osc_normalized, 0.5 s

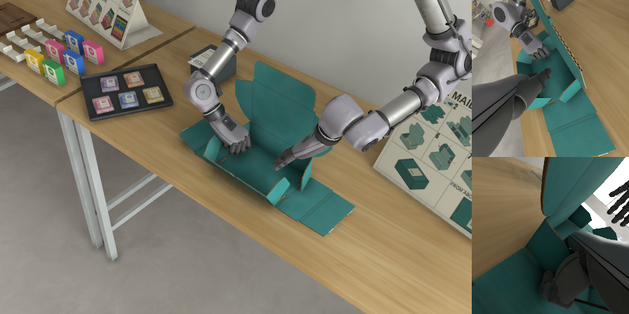R 170 -95 817, 0 0 -100, -30 95 0, 0, tips 21 35 105, 21 47 106, 5 45 63, -12 43 56, -28 40 51. L 171 198 942, -5 26 -96, -18 95 27, 30, tips 56 -104 74, 30 -144 97, 5 -154 102, -20 -145 97, -45 -123 84. Base. Camera 1031 789 1915, -52 -53 -67, -72 70 0

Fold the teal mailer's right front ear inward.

[0.000, 0.000, 0.000, 0.000, 0.000, 0.000, 1.00, 0.000, 0.000, 0.000, 0.000, 0.000, 0.000, 0.000, 0.000, 0.000, 0.000, 0.000, 0.000, 0.000, 0.000, 0.000, 0.053, -0.075, -0.152, -0.492, -0.031, -0.203, 0.38, 0.000, 0.000, 0.000, 0.000, 0.000, 0.000, 0.000, 0.000, 0.000, 0.000, 0.000, 0.000, 0.000, 0.000, 0.000, 0.000, 0.000, 0.000]
